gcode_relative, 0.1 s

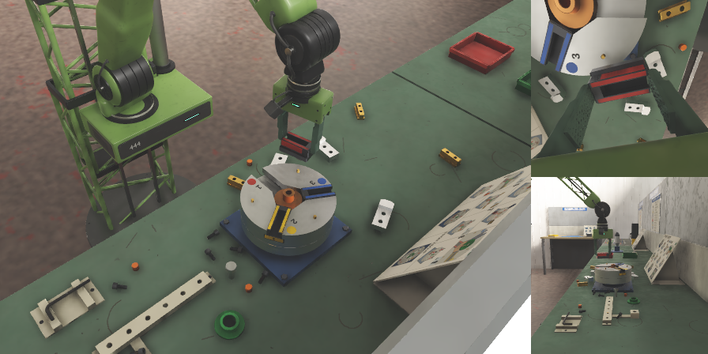R 687 84 170, 0 1 -100, -97 -26 -1, 69. Base. Camera 1188 -485 838, -50 48 -72, 67 74 2

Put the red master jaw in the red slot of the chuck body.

G91 G1 X-18.5 Y-17.2 Z-1.3 A-0.1 B0.1 C-3.0 S58.8
